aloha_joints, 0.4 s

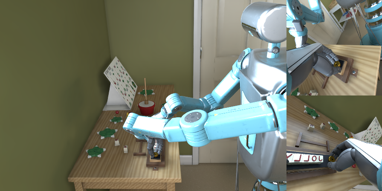R joints 34 19 -37 107 -4 -104 67, 509 -192 49, 0 0 -100, 82 -57 0, 18, tips 15 29 124, 25 62 125, 6 62 125. L joints 79 -3 -85 34 113 -79 -94, 509 -31 51, 0 0 -100, 57 82 0, 18, tips 15 -29 124, 24 -62 125, 6 -62 126. Torso joints 300. Base. Camera 434 915 729, 11 -92 -38, -99 -9 -7
[1.387, -0.061, -1.487, 0.599, 1.971, -1.373, -1.646, 0.19, 0.015, -0.029, 0.124, 0.024, -0.062, 0.125, 0.006, -0.062, 0.126, 0.597, 0.327, -0.654, 1.864, -0.072, -1.809, 1.173, 0.19, 0.015, 0.029, 0.124, 0.025, 0.062, 0.125, 0.006, 0.062, 0.125, 0.300, 0.000, 0.000, 0.000]

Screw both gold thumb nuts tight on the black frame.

[1.388, -0.056, -1.489, 0.608, 1.968, -1.366, -1.620, 0.23, 0.015, -0.026, 0.124, 0.024, -0.065, 0.125, 0.006, -0.064, 0.126, 0.595, 0.335, -0.653, 1.871, -0.062, -1.797, 1.158, 0.24, 0.015, 0.027, 0.125, 0.024, 0.065, 0.125, 0.006, 0.064, 0.125, 0.300, 0.000, 0.000, 0.000]
